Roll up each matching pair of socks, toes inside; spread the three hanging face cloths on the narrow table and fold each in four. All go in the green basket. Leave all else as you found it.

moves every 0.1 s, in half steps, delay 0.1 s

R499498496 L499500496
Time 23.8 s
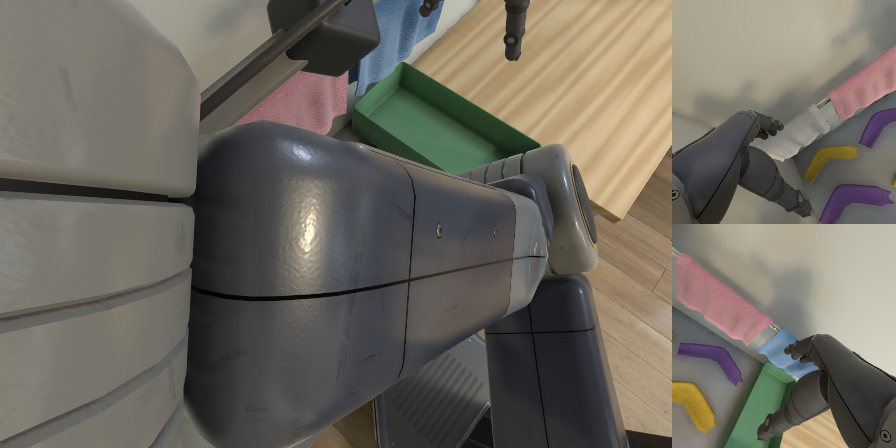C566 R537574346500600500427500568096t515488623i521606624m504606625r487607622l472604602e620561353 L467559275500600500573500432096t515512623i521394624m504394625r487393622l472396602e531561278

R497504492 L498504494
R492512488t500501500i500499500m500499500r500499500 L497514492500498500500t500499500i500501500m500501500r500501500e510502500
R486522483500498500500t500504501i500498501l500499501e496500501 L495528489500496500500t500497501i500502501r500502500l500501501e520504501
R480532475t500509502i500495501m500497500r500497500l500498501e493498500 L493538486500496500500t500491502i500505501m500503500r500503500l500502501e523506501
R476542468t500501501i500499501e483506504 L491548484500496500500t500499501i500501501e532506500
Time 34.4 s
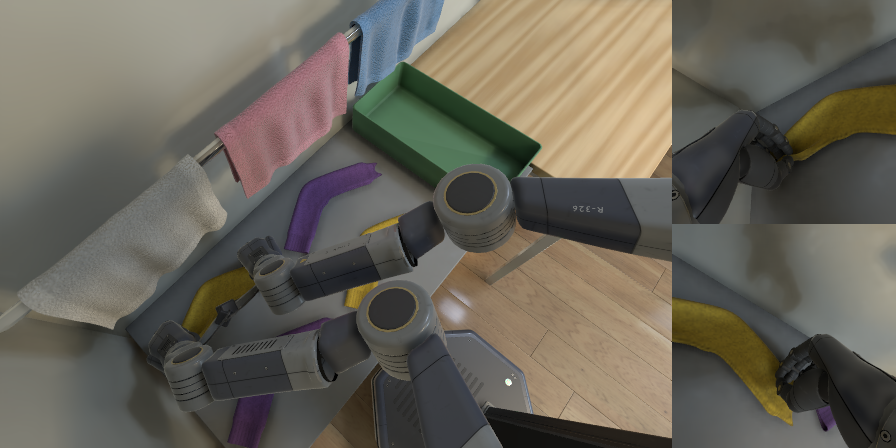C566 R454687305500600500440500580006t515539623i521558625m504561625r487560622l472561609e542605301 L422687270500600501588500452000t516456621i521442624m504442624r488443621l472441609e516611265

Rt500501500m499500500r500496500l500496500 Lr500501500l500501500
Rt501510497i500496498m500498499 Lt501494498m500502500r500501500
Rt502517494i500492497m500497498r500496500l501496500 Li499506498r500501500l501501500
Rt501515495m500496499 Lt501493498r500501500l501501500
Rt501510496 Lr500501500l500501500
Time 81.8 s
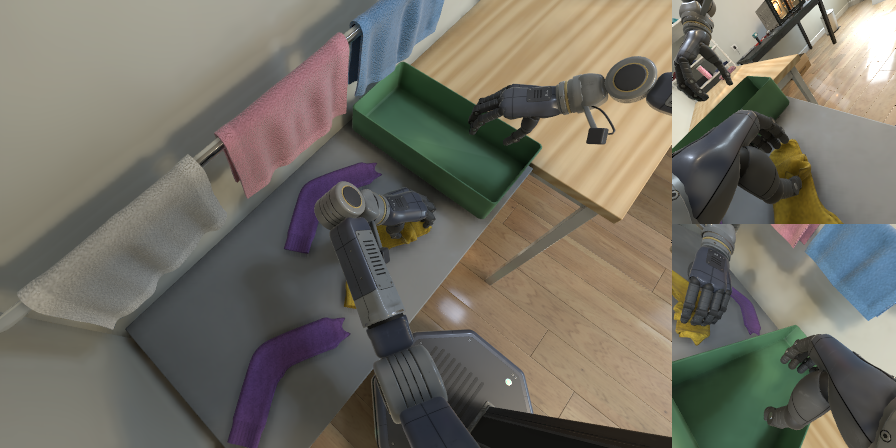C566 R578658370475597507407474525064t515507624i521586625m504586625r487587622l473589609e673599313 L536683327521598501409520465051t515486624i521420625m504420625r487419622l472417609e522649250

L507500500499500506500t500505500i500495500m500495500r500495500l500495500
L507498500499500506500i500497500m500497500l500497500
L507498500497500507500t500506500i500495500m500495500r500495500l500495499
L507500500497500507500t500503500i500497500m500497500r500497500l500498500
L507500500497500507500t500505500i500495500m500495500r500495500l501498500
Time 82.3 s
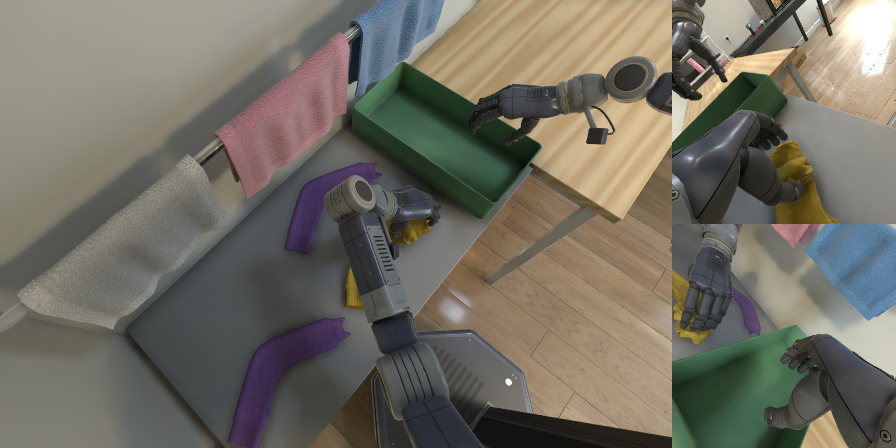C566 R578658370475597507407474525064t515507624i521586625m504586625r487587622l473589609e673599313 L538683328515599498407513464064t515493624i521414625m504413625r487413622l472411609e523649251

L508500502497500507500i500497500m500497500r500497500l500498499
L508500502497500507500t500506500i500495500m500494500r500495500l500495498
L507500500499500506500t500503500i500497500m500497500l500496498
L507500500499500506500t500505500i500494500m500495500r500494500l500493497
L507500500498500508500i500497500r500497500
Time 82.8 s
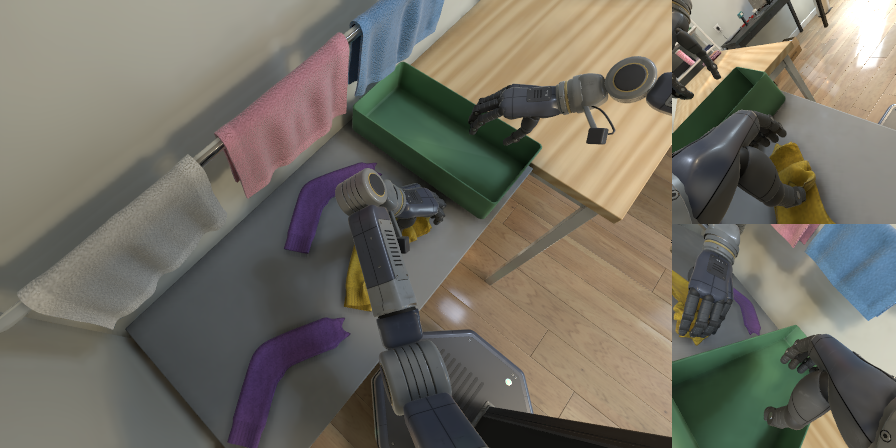C566 R578658370475597507407474525064t515507624i521586625m504586625r487587622l473589609e673599313 L540683329508600496407506464078t515499624i521407625m504407625r487406622l473408608e524648252

L507502500498500508500t500506500i500495500m500494500r500495500l499493497
L507502500497500507500t501504500m500496500
L507504500496500508500t501505500i500495500m500495500r500495500l499494497
L506504498497500509500
L504506499496500515500t500502500
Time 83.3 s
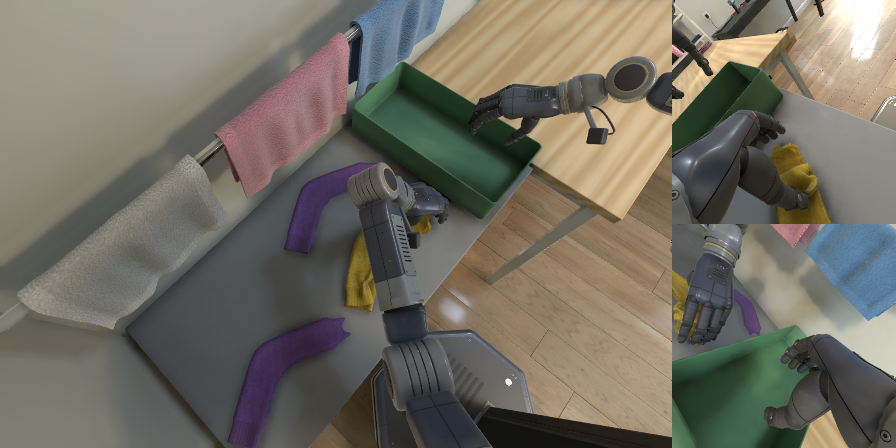C566 R578658370475597507407474525064t515507624i521586625m504586625r487587622l473589609e673599313 L541685329501600493407498464091t515507624i521400625m504400626r487400622l473403606e525647253

L504506499495500518500t500498500i500502500r500503500l499499500
L502504499496500512500t500493501i500503501m500501500r500506500l500501501
Lt500496500i500503500m500503500r500502500
L497500495t500497500i500504500m500505500r500502500
L495500493498500501500t500497500r500503500l500501501
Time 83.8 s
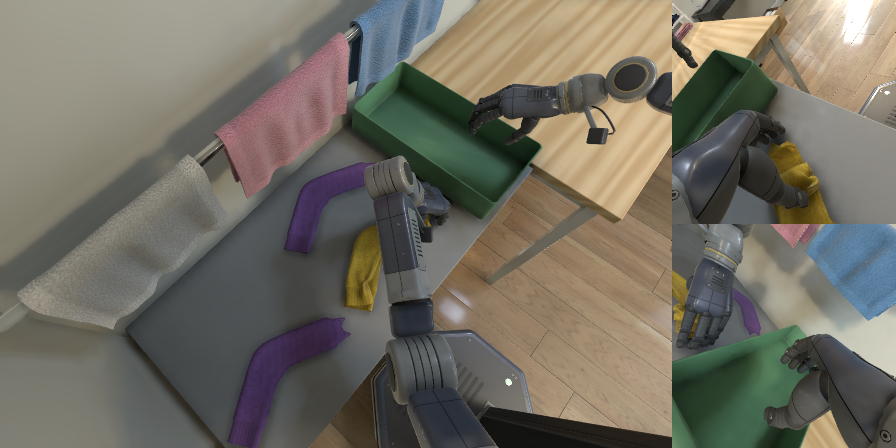C566 R578658370475597507407474525064t515507624i521586625m504586625r487587622l473589609e673599313 L541686329491599489407488464085t515502625i521403626m504402625r487403622l473405607e526646254

L494500495499500503500i500503500m500505500
L494500495i500499500m500501500r500504500l499502501
L494500495t500495500i500502500m500501500r500503500l500502501
L492500496498500501500m500501500r500503500l500502501
L492500496498500504500t500496500
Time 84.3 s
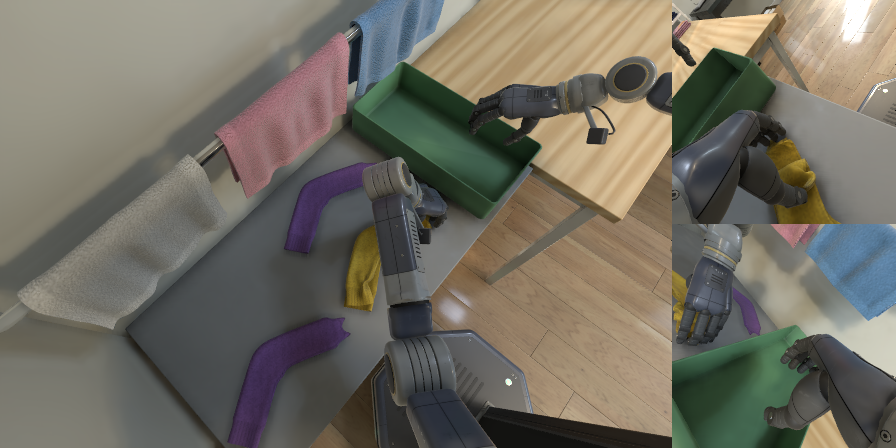C566 R578658370475597507407474525064t515507624i521586625m504586625r487587622l473589609e673599313 L540686329490599489407487464078t515498625i521406626m504404625r487408622l472407608e525646254

L494500495t500497500i500502500m500503500r500503500l500502501
L493500493t500496500i500503500m500503500l500502501
L493500493499500503500t500497500m500503500r500503500l500502501
L494500495t500497500i500503500m500503500r500503500l500502501
L495500496498500504500t500498500m500504500r500503500l500503500
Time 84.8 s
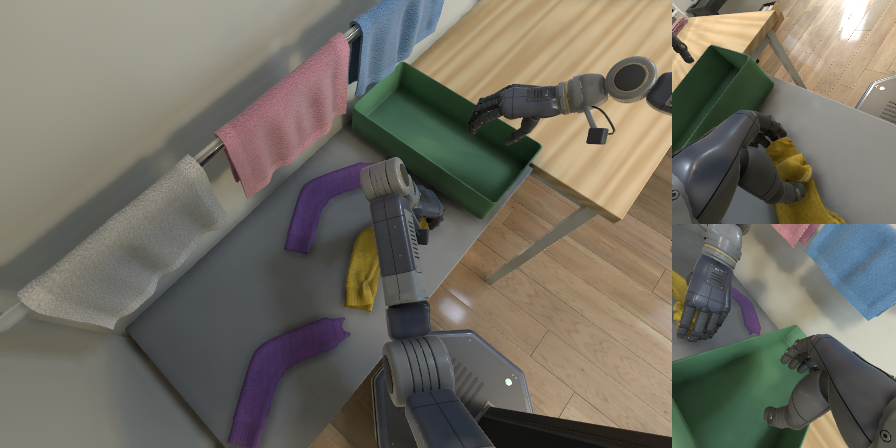C566 R578658370475597507407474525064t515507624i521586625m504586625r487587622l473589609e673599313 L538686328488599488408485465069t515493625i521410626m504407625r487412622l472410609e525646254

L495500496498500504500t500497500i500503500r500503500l500503500
L495500496498500504500m500503501l500502500
L495500496499500506500t500497500i500503500m500503501r500502500l500500499
L495500496t500497500m500503501r500502500l499499499
L494502495498500504500t500497500i500502500m500503500r500503500l499499498
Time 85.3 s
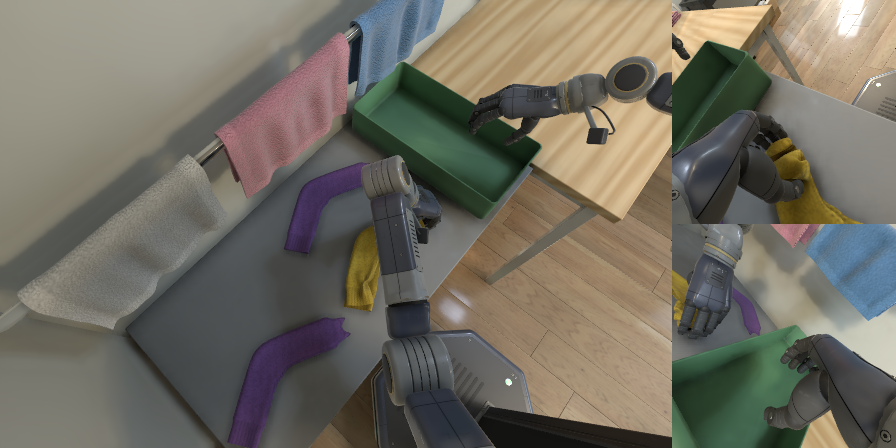C566 R578658370475597507407474525064t515507624i521586625m504586625r487587622l473589609e673599313 L537685328485598487408481465062t516489625i521414626m504411625r487415622l474417611e525646254

L494502495498500504500t500497500i500502500m500503500r500503500l499499498
L494502495498500504500t500497500i500503500m500504500r500503500l499500498
L497502495498500504500r500503500l500501499
L497502495498500504500t500497499i500503499m500503500r500503500l500502500
Lt500496499i500503499m500503500r500503500l500502500
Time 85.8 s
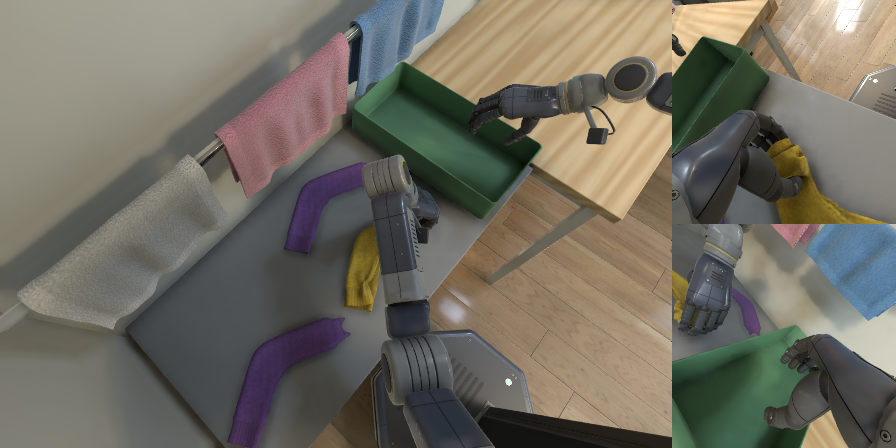C566 R578658370475597507407474525064t515507624i521586625m504586625r487587622l473589609e673599313 L535686327482597486409478465054t516485625i521417626m504415625r487420622l473418609e524646254

Li500503500m500504501r500503500l500503500
Lt500497500i500503500r500503500l500503500
Lt500497500i500503500m500503500r500503500l500503500
Lt500497500i500503500m500503500r500503500l500503500
Lt500497500i500503500m500503500r500503500l500503500
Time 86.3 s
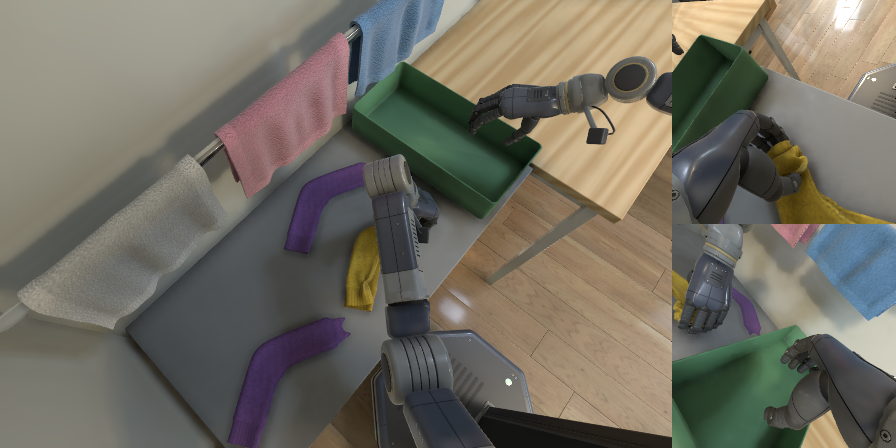C566 R578658370475597507407474525064t515507624i521586625m504586625r487587622l473589609e673599313 L535686327481597486409477465044t516480624i521422625m504420625r487424622l472422609e524646254

Lt500497500
L501498497t500497500i500503500m500502500r500503500l500502500
Lt500497500i500503500m500502500l500502500
Lm500502500r500503500l500502500
Lt500497500i500502500m500503500l500503500
Lt499502500m500504500r500499500l500499500
Lt500498500i500502500m500500501r500501500l500502500
